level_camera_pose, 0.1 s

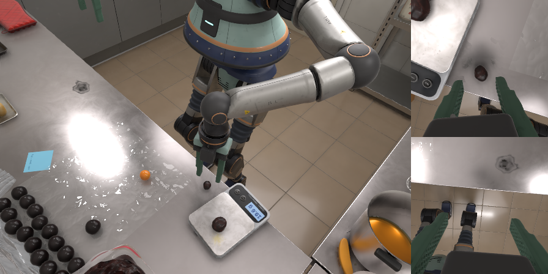R -306 418 798, 0 100 0, -70 0 71, 80. L 33 645 412, -2 100 -5, -93 0 36, 41. Camera 705, 3 77 64, 100 -4 0
R423604449500600500430500571080 L508661353498600495407500536041

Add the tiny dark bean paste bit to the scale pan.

L508662353498600495407500537041
